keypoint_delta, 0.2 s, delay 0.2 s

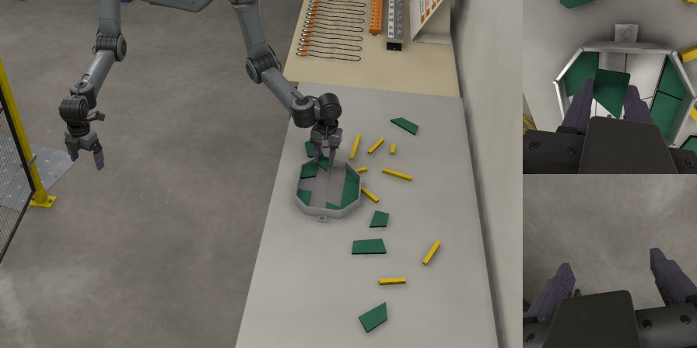R -571 1242 1478, 0 100 0, -91 0 42, 94. L 215 1231 1478, 0 100 -1, 95 0 -32, 39. Base. Camera 1301, 0 66 75, 100 -1 0

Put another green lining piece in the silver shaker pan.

R500500500499500500499500500 L504500510493500511509500493 B500500500
